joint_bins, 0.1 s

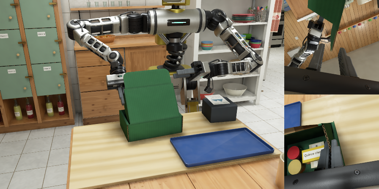R joints 81 80 -108 123 -153 37 69, 463 -310 923, 72 12 -68, 14 -99 -3, 2. L joints 37 32 -60 106 -59 22 73, 413 -79 1010, 18 -98 0, 81 15 57, 30. Torso joints 441. Base. Camera 1385 -342 1302, -93 11 -36, 12 99 -3

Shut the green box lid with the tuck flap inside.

128 128 128 128 128 128 128 1 132 122 123 124 125 125 131 70 128 128 128 128
